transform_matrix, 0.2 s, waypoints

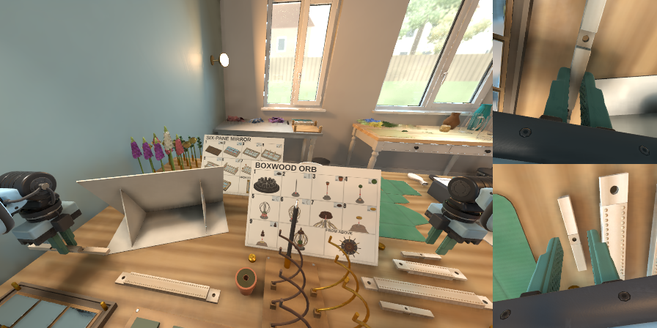R 529 -632 55, 0 1 -100, -98 21 0, 28. L 614 471 84, 0 0 -100, 98 -18 0, 13. Base. Head -6 26. Camera 225 -9 514, 90 -9 -44, -10 -99 0
right matrix: -0.209 -0.978 -0.003 0.529 -0.978 0.209 0.006 -0.632 -0.005 0.004 -1.000 0.055; gripper: 0.028
left matrix: 0.177 0.984 -0.004 0.614 0.984 -0.177 0.001 0.471 0.001 -0.004 -1.000 0.084; gripper: 0.013
base: 0.000 0.000 0.000
head: -0.101 0.452

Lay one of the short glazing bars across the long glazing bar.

right matrix: -0.210 -0.978 -0.002 0.532 -0.978 0.210 0.004 -0.634 -0.004 0.003 -1.000 0.035
left matrix: 0.178 0.984 -0.004 0.614 0.984 -0.178 0.001 0.471 0.001 -0.004 -1.000 0.083; gripper: 0.000
head: -0.099 0.452
